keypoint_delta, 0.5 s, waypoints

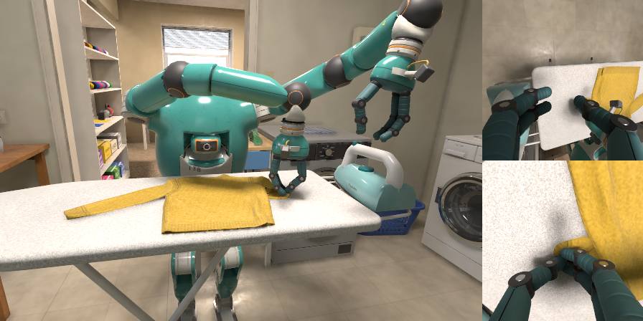R 122 264 656, -3 100 1, -96 -3 28, 0, tips 0 -4 145, 12 5 147, -12 5 147. L 276 89 559, -26 96 -6, -95 -27 -13, 31, tips 0 25 145, 12 -23 147, -12 -23 146. Camera 1165, 1 28 96, 100 -2 0

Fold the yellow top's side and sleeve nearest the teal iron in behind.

R513494495529497502529502502t500525483i500478488m500477487 L501500500494499499502502501t500500500i500500499m500500500
